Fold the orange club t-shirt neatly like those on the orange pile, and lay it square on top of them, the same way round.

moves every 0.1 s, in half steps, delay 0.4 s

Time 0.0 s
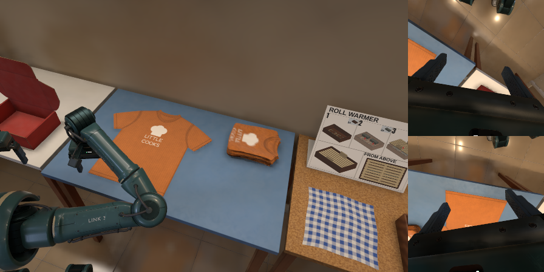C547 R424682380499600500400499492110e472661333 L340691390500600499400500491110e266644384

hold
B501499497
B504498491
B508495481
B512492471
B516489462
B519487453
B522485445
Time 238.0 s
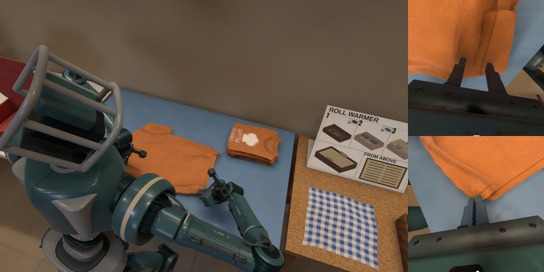C547 R508747398449574544565500576003e545677306 L420745425480598507468500405040e380661468

L497516501
hold
hold
hold
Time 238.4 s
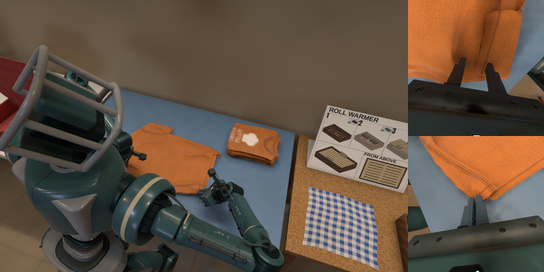C547 R508747398449574544565500576003e545677306 L420749426481598508468501405040e381664468

L499502497497500501494
L498504495497500501490
L497504494497500501500
L498502495500500500494
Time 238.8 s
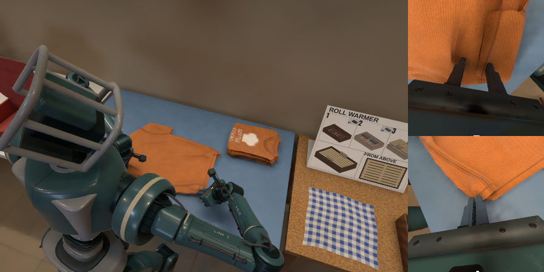C547 R508747398449574544565500576003e545677306 L420751426481598509467503405040e381665468

L498502495500500500500
L498502495500500500495
L497502494
L498502495500500500494
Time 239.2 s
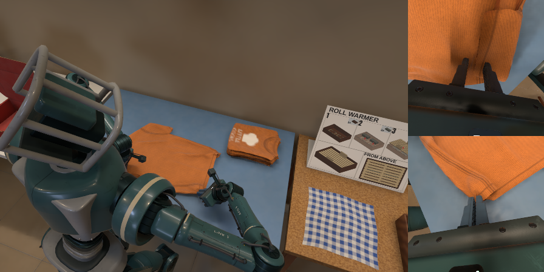C547 R508747398449574544565500576003e545677306 L419751425481598507467501405026e381666468

L497502494
L498502495500500500496
L497502494
L498502495500500500497
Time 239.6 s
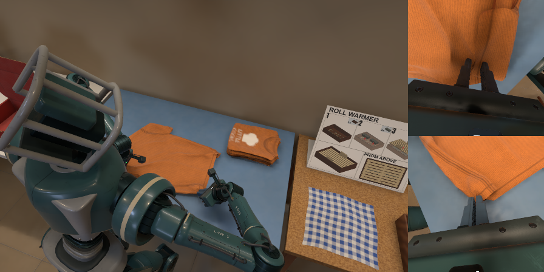C547 R508747398449574544565500576003e545677306 L419751424481598507468501405016e381666468

L497502494
L498502495
hold
hold
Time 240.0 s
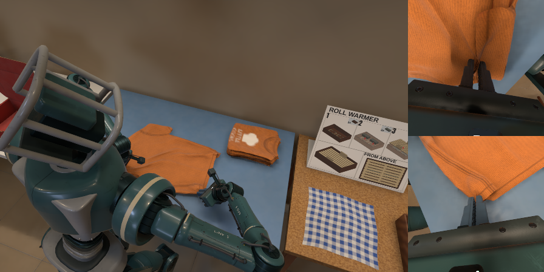C547 R508747398449574544565500576003e545677306 L419751422481598507468501405007e381667468

L498502499
L499502497
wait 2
L498502499
hold
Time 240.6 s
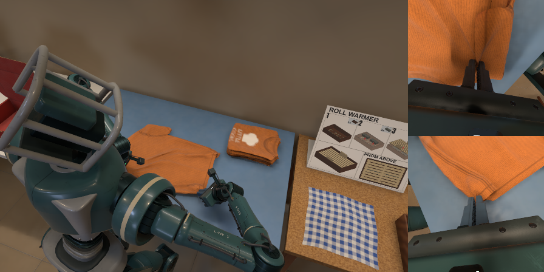C547 R508747398449574544565500576003e545677306 L418751422481598507467501405006e382667468

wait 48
L500498500500500500508
L501492503499500502512e502488501
L501484503e502482501
L501480503
L501478498499496502500
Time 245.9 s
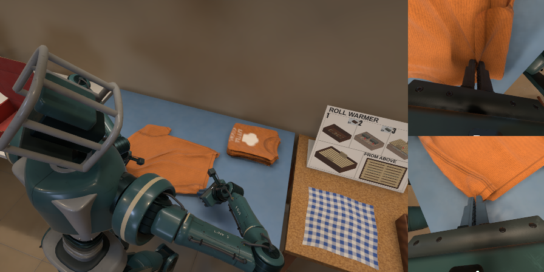C547 R508747398449574544565500576003e545677306 L418751421481598507467501405007e382667468

L500480496501492503506
L498480495502490505500
L498480492502488508504
L499484488502486508500
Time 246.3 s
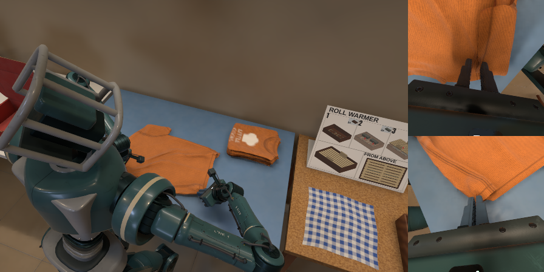C547 R508747398449574544565500576003e545677306 L418748422480598507468500405018e382664468

L498490487502484508500
L497496485501484507500
L498500483500484509505
L496504482500484509500
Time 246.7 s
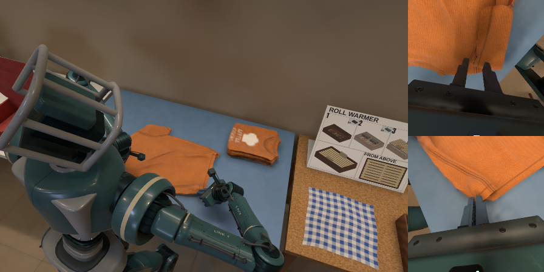C547 R508747398449574544565500576003e545677306 L418743420475597506476500403029e383662468

L496504482501484507500
L496504482501484507500
L498506483501486507500
L497508485500488504500
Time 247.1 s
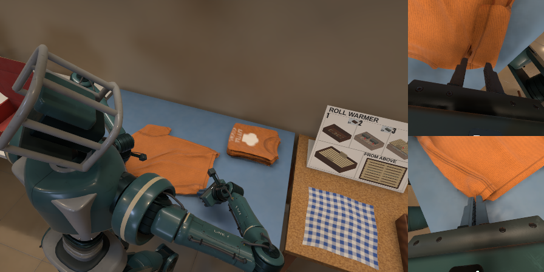C547 R508747398449574544565500576003e545677306 L418743417469595504487499401034e387663467

L498508487501490503503
L498506492501494503500
hold
hold
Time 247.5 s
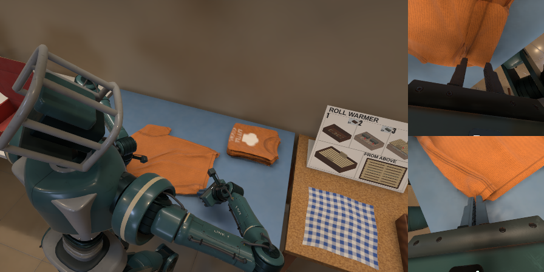C547 R508747398449574544565500576003e545677306 L417744413464593500498500400034e391666467

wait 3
L497502496503500499500
L496506491504502500497
L495510488509504500500
L495514488509504500500
